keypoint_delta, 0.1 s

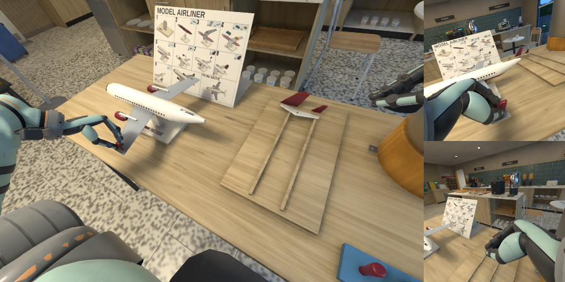R 227 195 211, -69 67 27, 36 0 93, 0, tips 11 34 103, 18 40 105, 3 41 105. L -279 338 276, 45 86 -23, -44 -1 -90, 0, tips 12 -31 104, 19 -42 105, 4 -44 105. Base. Head 32 42. Camera 471, -8 79 61, 99 11 0

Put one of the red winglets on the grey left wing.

R501500499499500501499500501t501503500i501501500m501500500 L501498500499499500499499500t501493497i499504498m500503499 E499500
